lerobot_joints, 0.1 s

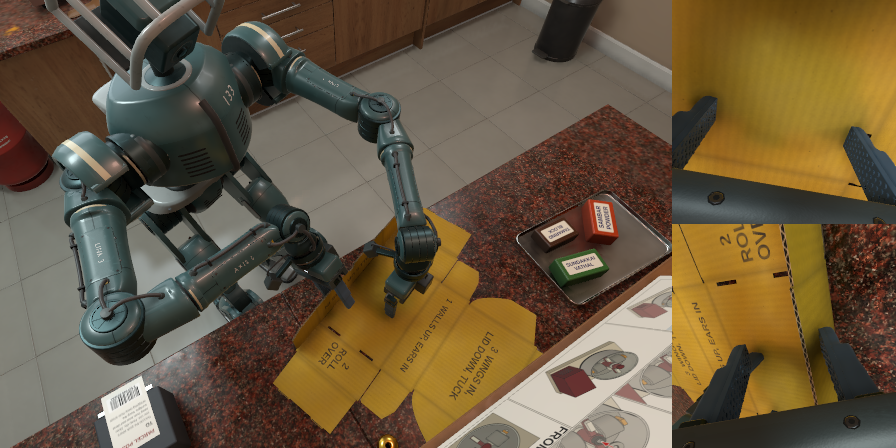R joints 93 30 -97 113 62 -81 -3, 482 -70 74, 48 0 -88, -88 0 -48, 55. L joints 85 7 -92 53 88 -85 46, 578 44 15, 0 0 -100, 1 100 0, 103. Torso joints 258. Base. Camera 713 -310 849, -37 41 -84, 79 62 -5
{"right_j1.pos": 93.2, "right_j2.pos": 29.5, "right_j3.pos": -96.9, "right_j4.pos": 112.5, "right_j5.pos": 62.2, "right_j6.pos": -81.1, "right_j7.pos": -3.2, "right_grip.pos": 50, "left_j1.pos": 85.2, "left_j2.pos": 6.9, "left_j3.pos": -92.0, "left_j4.pos": 52.9, "left_j5.pos": 87.8, "left_j6.pos": -85.1, "left_j7.pos": 45.9, "left_grip.pos": 94, "t1.pos": 257.9, "forward.pos": 0.0, "left.pos": 0.0, "turn_left.pos": 0.0}

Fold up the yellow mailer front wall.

{"right_j1.pos": 92.1, "right_j2.pos": 37.6, "right_j3.pos": -96.1, "right_j4.pos": 116.9, "right_j5.pos": 66.3, "right_j6.pos": -79.1, "right_j7.pos": -8.0, "right_grip.pos": 50, "left_j1.pos": 83.4, "left_j2.pos": 6.4, "left_j3.pos": -92.5, "left_j4.pos": 51.4, "left_j5.pos": 87.4, "left_j6.pos": -83.1, "left_j7.pos": 44.9, "left_grip.pos": 95, "t1.pos": 256.8, "forward.pos": -0.2, "left.pos": -0.1, "turn_left.pos": 0.0}
